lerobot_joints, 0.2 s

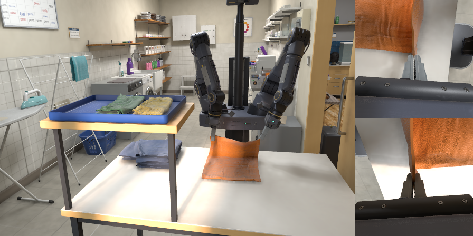R joints -24 42 -10 119 -37 29 -40, 384 -121 907, 4 -7 -100, 100 1 4, 3. L joints -3 34 -8 123 21 23 -114, 383 129 926, 4 -40 -91, -100 0 -4, 2. Torso joints 588. Base. Camera 1803 14 1415, -94 -22 -27, -21 98 -3
{"right_j1.pos": -23.7, "right_j2.pos": 42.0, "right_j3.pos": -9.9, "right_j4.pos": 119.4, "right_j5.pos": -37.3, "right_j6.pos": 29.1, "right_j7.pos": -40.3, "right_grip.pos": 3, "left_j1.pos": -2.8, "left_j2.pos": 33.6, "left_j3.pos": -7.6, "left_j4.pos": 122.5, "left_j5.pos": 21.0, "left_j6.pos": 23.3, "left_j7.pos": -113.6, "left_grip.pos": 2, "t1.pos": 588.5, "forward.pos": 0.0, "left.pos": 0.0, "turn_left.pos": 0.0}

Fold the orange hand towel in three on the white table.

{"right_j1.pos": -19.3, "right_j2.pos": 43.6, "right_j3.pos": -6.5, "right_j4.pos": 114.1, "right_j5.pos": -34.3, "right_j6.pos": 34.5, "right_j7.pos": -45.4, "right_grip.pos": 4, "left_j1.pos": -7.1, "left_j2.pos": 36.9, "left_j3.pos": -11.9, "left_j4.pos": 116.8, "left_j5.pos": 20.8, "left_j6.pos": 29.0, "left_j7.pos": -110.6, "left_grip.pos": 3, "t1.pos": 588.6, "forward.pos": 0.0, "left.pos": 0.0, "turn_left.pos": 0.0}
